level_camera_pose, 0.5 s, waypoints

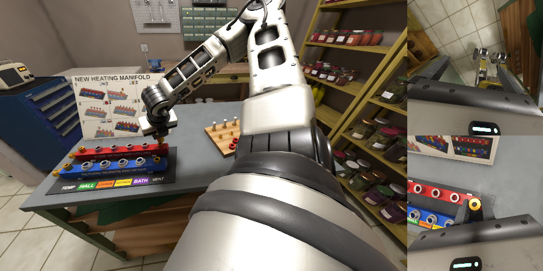R -170 322 412, -26 86 44, 86 0 52, 26. L -359 110 -194, 0 100 0, 47 0 88, 110. Base. Head -62 38. Camera 428, 0 62 78, 100 0 0
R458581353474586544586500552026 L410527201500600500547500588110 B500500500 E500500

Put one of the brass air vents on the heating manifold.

R456581353473586544585500552020
